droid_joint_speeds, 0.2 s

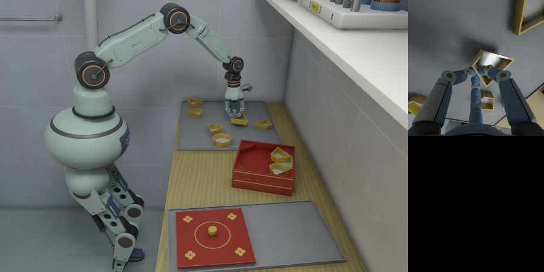R joints -22 52 77 -9 42 122, 569 220 56, 8 -4 -100, -6 -100 4, 0, tips 0 -7 146, 9 5 147, -6 3 146. Torso joints 304. Base. Camera 392 -1236 773, 2 87 -50, 100 -1 1

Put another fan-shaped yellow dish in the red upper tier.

[0.05, -0.35, 0.10, 0.05, 0.24, -0.11, 0.92, 0.000, 0.003, -0.008, -0.008, -0.008, -0.011, 0.008, -0.008, -0.007, 0.000, 0.000, 0.000, 0.00]
